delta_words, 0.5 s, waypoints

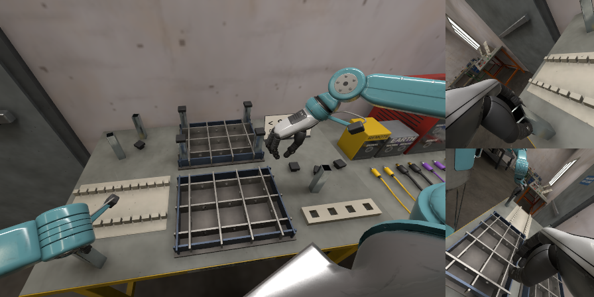R 169 382 372, 0 100 0, -100 0 -2, 11, tips 16 34 124, 21 60 125, 4 60 125. L -354 492 159, -3 100 1, 98 3 -20, 25, tips 15 -27 124, 21 -66 125, 4 -67 125. Base. Head -31 44. Camera 607, 0 70 72, 100 0 0

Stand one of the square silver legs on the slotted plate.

R right 0 open 1t500500500i500499500m500500500 L right 1 up 13 away 1 tipaway 0 close 15t502479493i499516495m500509497 B500500500 E501500
